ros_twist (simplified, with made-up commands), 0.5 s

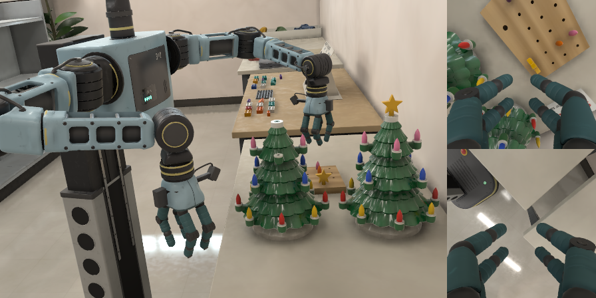R 344 -364 963, 0 0 -100, 87 -50 0, 38, tips 18 -27 131, 19 27 131, -19 27 131, -19 -27 131. L 496 288 948, 0 -1 -100, 39 92 -1, 22, tips 19 19 131, 19 -19 131, -19 -19 131, -19 18 131. Base. Camera 690 -1040 1406, -33 88 -33, 94 32 -9

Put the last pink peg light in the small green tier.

right_twist: {linear: {x: 0.000, y: 0.000, z: 0.000}, angular: {x: 0.00, y: 0.00, z: 0.00}}
right_gripper: {position: 0.038}
right_thumb: {thumb_x: 0.000, thumb_y: 0.000, thumb_z: 0.000}
right_index: {index_x: 0.000, index_y: 0.000, index_z: 0.000}
right_middle: {middle_x: 0.000, middle_y: 0.000, middle_z: 0.000}
right_ring: {ring_x: 0.000, ring_y: 0.000, ring_z: 0.000}
left_twist: {linear: {x: -0.007, y: 0.183, z: -0.137}, angular: {x: 0.00, y: 0.00, z: 0.18}}
left_gripper: {position: 0.022}
left_thumb: {thumb_x: 0.000, thumb_y: 0.000, thumb_z: 0.000}
left_index: {index_x: 0.000, index_y: 0.000, index_z: 0.000}
left_middle: {middle_x: 0.000, middle_y: 0.000, middle_z: 0.000}
left_ring: {ring_x: 0.000, ring_y: 0.000, ring_z: 0.000}
cmd_vel: {linear: {x: 0.000, y: 0.000}, angular: {z: 0.000}}
